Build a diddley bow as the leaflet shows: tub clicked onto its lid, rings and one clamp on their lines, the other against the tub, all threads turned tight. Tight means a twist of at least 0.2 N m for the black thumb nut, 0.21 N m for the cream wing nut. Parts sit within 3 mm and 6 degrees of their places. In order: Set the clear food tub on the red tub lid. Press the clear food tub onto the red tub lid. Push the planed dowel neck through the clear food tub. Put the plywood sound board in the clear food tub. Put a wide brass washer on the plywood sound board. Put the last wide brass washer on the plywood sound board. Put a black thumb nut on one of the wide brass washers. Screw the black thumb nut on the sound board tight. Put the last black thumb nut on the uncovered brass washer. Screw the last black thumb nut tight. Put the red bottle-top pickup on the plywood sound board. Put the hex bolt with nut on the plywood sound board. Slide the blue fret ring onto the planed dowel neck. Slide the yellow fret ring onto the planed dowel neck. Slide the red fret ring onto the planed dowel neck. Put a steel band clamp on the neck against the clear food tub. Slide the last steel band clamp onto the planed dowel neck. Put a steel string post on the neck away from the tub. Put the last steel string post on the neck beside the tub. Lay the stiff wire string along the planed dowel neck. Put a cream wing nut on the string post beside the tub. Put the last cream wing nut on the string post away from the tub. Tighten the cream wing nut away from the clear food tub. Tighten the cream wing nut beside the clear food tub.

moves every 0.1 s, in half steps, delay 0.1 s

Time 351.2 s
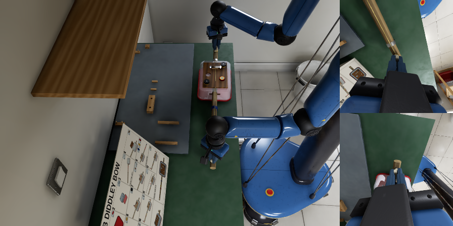C554 R542765548500600500599500517010e611717509 L524765385500600500575500434007e603717393

hold
hold
hold
R500498498500516500500
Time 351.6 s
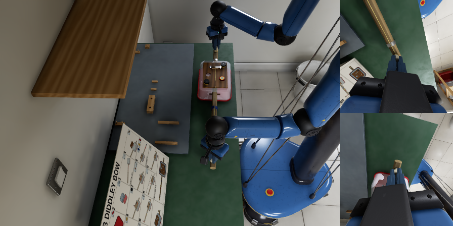C554 R542765548500600500595500530007e611717509 L524766385500600500575501434007e603717393

R500498498500524500500
R498498498500528500500
R498498498500530500500
hold
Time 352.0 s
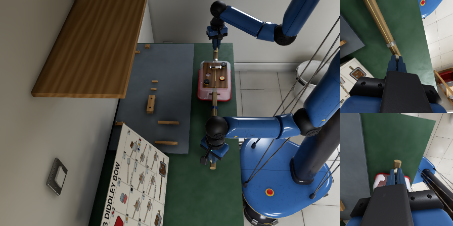C554 R542765548500600500598500520009e611717509 L524766385500600501575501434007e603717393

hold
hold
R498498498500488500500 L505498503498476500500
R497498496498462500500 L505498505498450500500
